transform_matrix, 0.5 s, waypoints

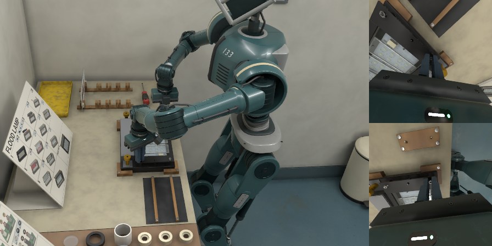R 301 -202 65, 0 -1 -100, -99 -10 0, 8. L 416 90 64, 1 0 -100, 83 56 1, 8. Base. Camera 461 1297 1124, -14 -80 -59, -99 12 7
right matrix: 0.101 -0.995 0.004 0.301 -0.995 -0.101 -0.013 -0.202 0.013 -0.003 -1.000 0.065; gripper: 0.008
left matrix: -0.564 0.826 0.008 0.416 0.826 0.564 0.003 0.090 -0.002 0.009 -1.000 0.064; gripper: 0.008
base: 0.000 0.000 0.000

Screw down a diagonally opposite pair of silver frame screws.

right matrix: 0.308 -0.951 0.006 0.301 -0.951 -0.308 -0.012 -0.202 0.013 -0.003 -1.000 0.065; gripper: 0.023
left matrix: -0.722 0.692 0.007 0.415 0.692 0.722 0.004 0.090 -0.002 0.008 -1.000 0.064; gripper: 0.023
